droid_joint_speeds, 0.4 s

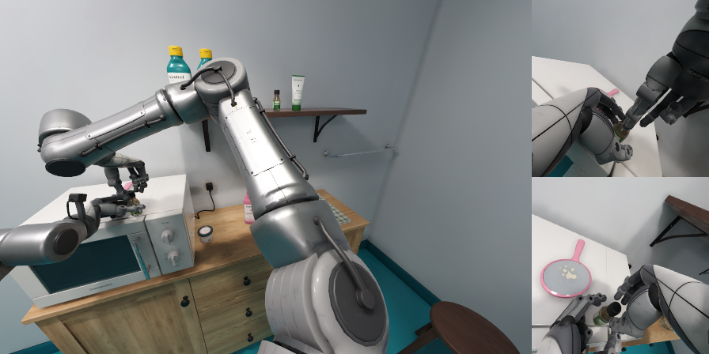R joints 125 61 -122 100 92 -86 123, 685 -355 1151, 0 0 -100, 32 -95 0, 32, tips 15 27 134, 26 75 136, 7 75 135, -11 43 71. L joints 75 4 -43 59 -126 31 -100, 688 -351 1110, -8 -94 -33, -100 9 0, 47, tips 13 -19 134, 26 -82 136, 6 -83 135, -11 -43 71. Torso joints 691. Camera 95 -86 1425, 39 -83 -41, -91 -43 0

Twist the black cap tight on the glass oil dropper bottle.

[0.00, 0.04, 0.01, 0.04, -0.04, 0.04, -0.07, 0.69, 0.000, 0.000, 0.000, 0.000, 0.000, 0.000, 0.000, 0.000, 0.000, 0.000, 0.000, 0.000, 0.00, 0.00, 0.00, 0.00, 0.00, 0.00, 0.00, 0.55, 0.000, 0.000, 0.000, 0.000, 0.000, 0.000, 0.000, 0.000, 0.000, 0.000, 0.000, 0.000, 0.000]
